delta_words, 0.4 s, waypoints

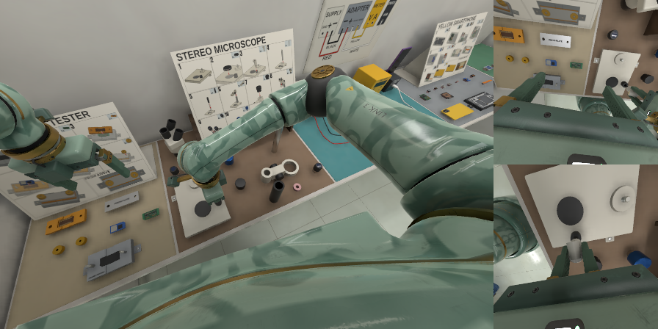R -103 509 196, 0 100 -1, -41 0 91, 23. L -360 358 180, -1 100 2, 96 0 29, 110. Base. Camera 604, 0 85 52, 100 0 0

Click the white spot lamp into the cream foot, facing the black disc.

R down 8 tipaway 0 close 22 L right 0 B500500500
